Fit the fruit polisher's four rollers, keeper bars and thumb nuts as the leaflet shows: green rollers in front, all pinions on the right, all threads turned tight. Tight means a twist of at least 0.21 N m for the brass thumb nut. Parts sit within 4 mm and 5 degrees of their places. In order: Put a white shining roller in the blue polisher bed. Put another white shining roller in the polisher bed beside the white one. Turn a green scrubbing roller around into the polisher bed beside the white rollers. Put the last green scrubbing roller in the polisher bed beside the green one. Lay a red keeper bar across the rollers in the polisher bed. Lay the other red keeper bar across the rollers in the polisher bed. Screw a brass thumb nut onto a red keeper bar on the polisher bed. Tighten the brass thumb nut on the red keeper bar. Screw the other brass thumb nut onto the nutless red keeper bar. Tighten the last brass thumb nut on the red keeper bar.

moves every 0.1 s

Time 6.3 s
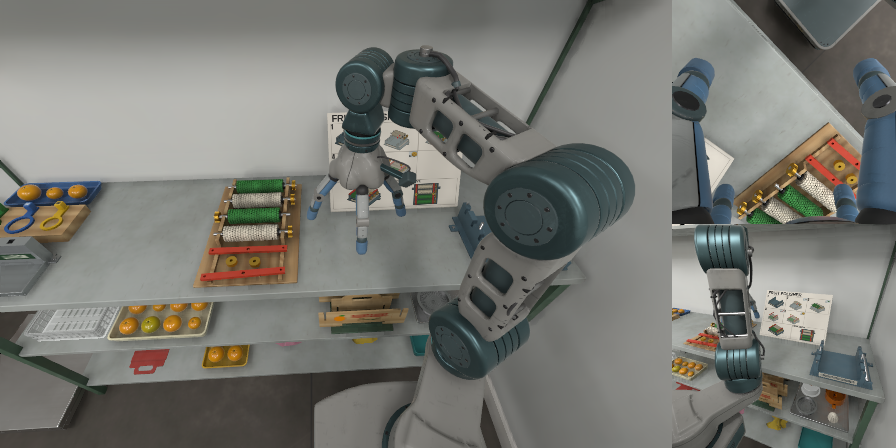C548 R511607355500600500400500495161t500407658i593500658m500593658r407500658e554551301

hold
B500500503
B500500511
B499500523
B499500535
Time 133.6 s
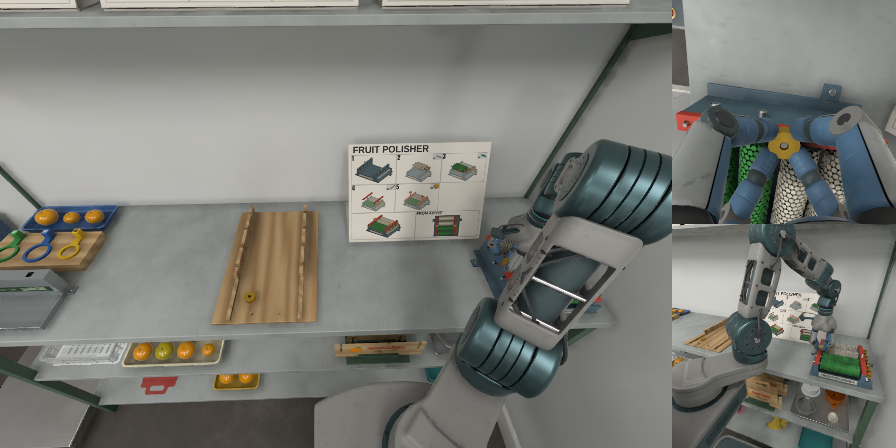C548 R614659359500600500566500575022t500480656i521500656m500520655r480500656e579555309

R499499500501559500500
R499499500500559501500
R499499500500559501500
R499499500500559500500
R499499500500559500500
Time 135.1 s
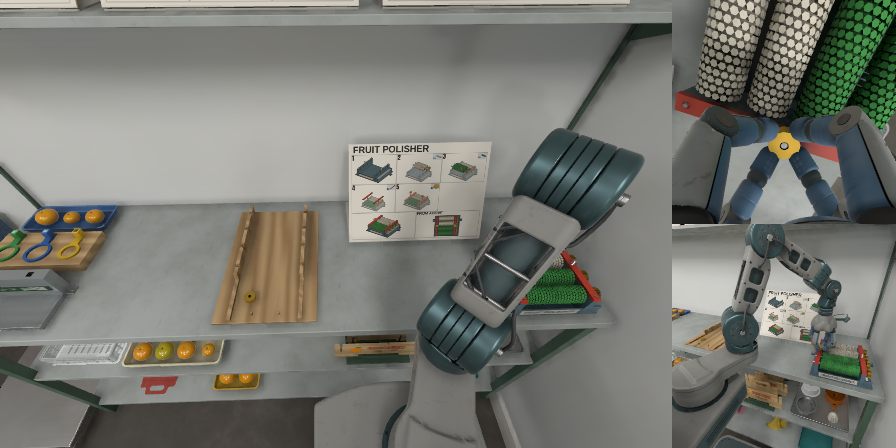C548 R614659359500600500461500408022t500480656i521500656m500520655r480500656e570556316

Rt500514493i477499486m501478487r522499487
Ri477499486r522499487
Ri477499486r522499487
Ri477498486r522498487
R500497500i476498486r522498487
Ri476498486m501478487r522498487
Ri476498486m501478487r522498487
Ri476498486m501478487r522498487
Rt500517492i473498484m501474485r526498485
R500497500500499500500t500509496i486499493m500486493r514499493
R500497500500497500500t500500499i501500500m500501500r499500500
R500497500500490499500t500498500i502500500m500502500r498500500
R500498500500481499500t500496500i504500500m500504500r496500500
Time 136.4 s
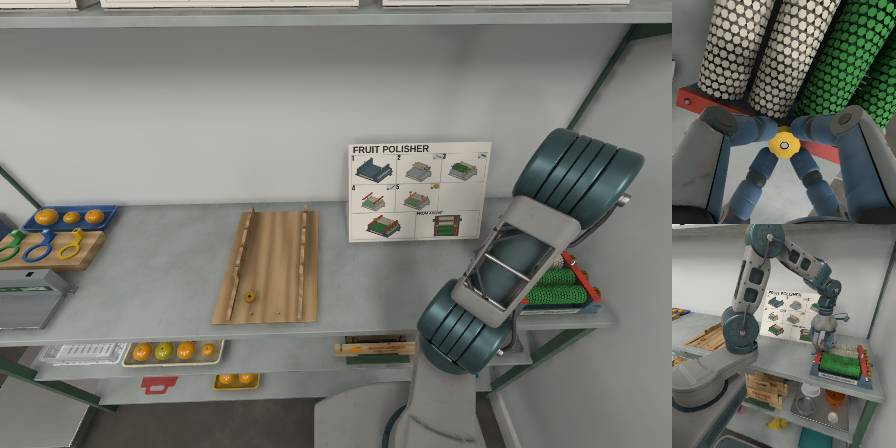C548 R614658359500600500468500405026t500478656i523500656m500523656r478500656e570556316

R499499499500467500500t500493501i507500500m500506500r493500500
R500500499500453500500t500492501i508500501m500508501r492500501
R500500500500445500500i506500501m500506501
R500500500500442500500
R500500500499441500500
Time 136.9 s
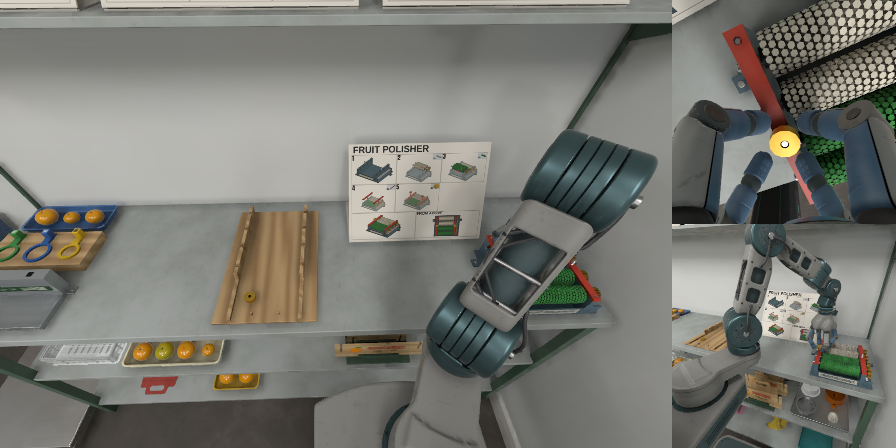C548 R614658359500600501549500413042t500469657i530500657m500530657r470500657e572555314

R500500500499441500500e509499494
R500500500500441500500m500501501
R500500499500441500500t500499501
R500500500500441500500
R499500500500441500500r499500500
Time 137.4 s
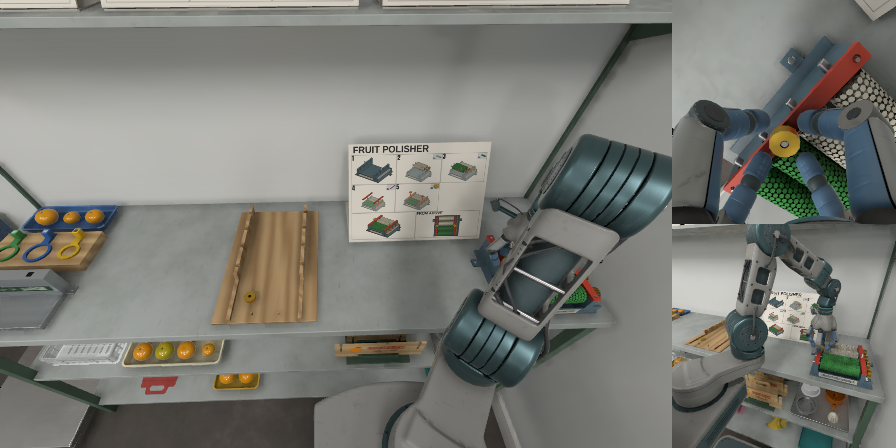C548 R614658359500600500600500504044t500468658i531500657m500531658r469500657e576555311

R500500500500441500500
R500500500500441500500
R500500500499441500500
R500500500499441500500
R500500500500441500500
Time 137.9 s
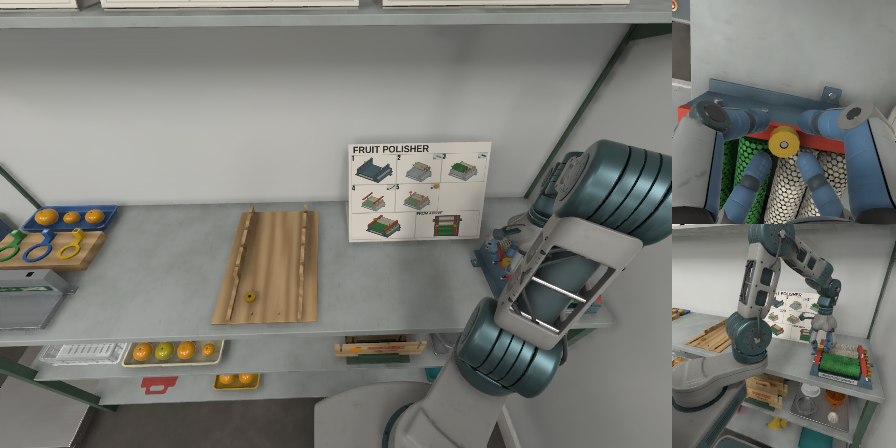C548 R614658359500600500543500590045t500468658i531500657m500532658r469500657e579555309

R500500500500441500500
R500500500500442499500
R500500500500442499500
R500500500500441500500
R500499500500441500500
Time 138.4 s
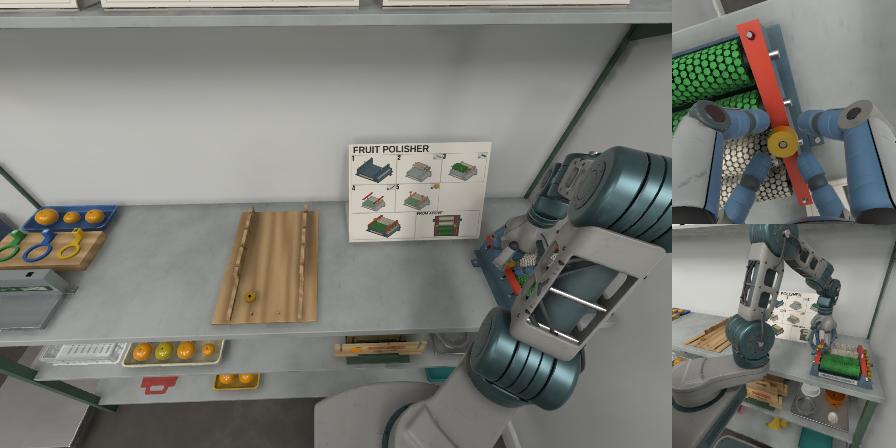C548 R614658359500600500440500580045t500468658i531500657m500532658r469500657e583555306

R500500500500441500500
R500500500500441500500
R500500500500441500500
R500500500500441499500
R500500500500454499500
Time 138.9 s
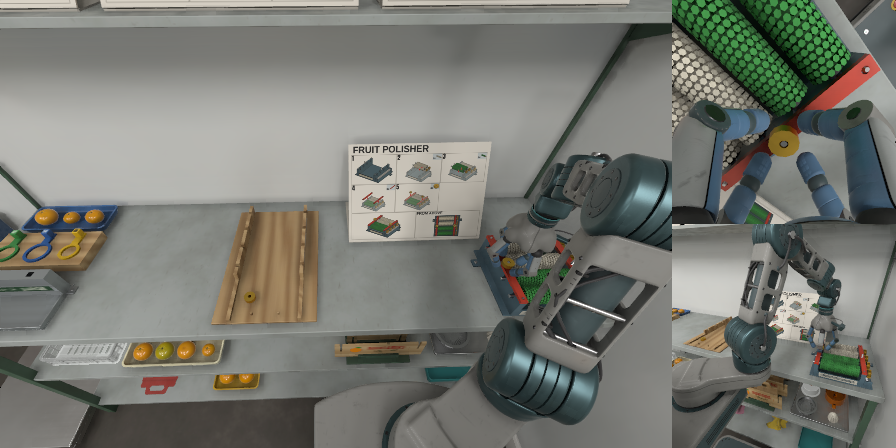C548 R614658359500600500401500483045t500468658i531500657m500532658r469500657e585556304

R500500500500478500500
hold
R500500500500500500500
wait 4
R499501500
hold
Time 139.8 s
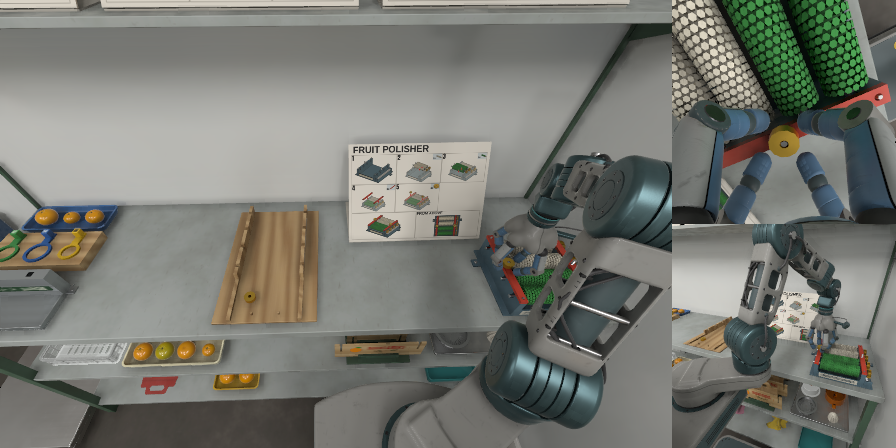C548 R614658359500600500407500464045t500468658i531500657m500532658r469500657e586556304

hold
hold
Rt500512500i489500501m500488500r511500501
hold
Rt500506499i492500500m500492499r508500500
Rt500508496i490500495m500489495r510500495
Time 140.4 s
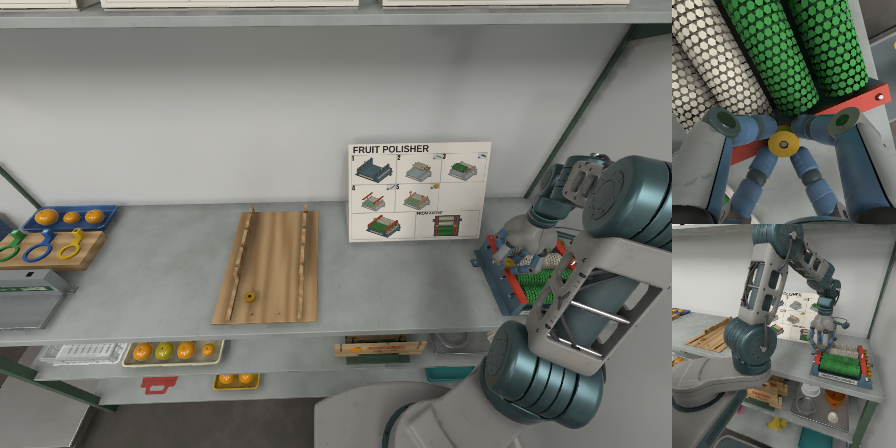C548 R614658359500600500407500464027t500477658i523500658m500522658r478500658e586556304

R500500500t500512493i484500491m500484491r515500491
Rt500514494i482500490m500482491r517500491
R500499500500507500500t500514493i480500489m500480489r518500490e502501498
R500499500500520500500m500481490r517500491
R500499500500535500500r518500491
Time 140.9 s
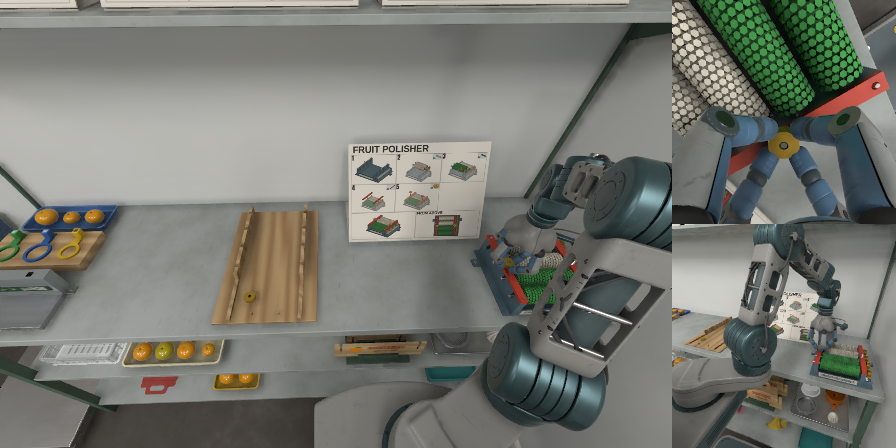C548 R614659359500600500401500483023t500479656i521500656m500520656r479500656e586556304

R500499500500549500500t500515493i479500489m500479489r520500490
R500499500501557500500t500517492i475500486m500476486r523500487
R500499500500559500500t500519490i472500484m500473484r526500485
R500499500500559500500i471500483m500472483r527500484
R499499500500559500500i472500483
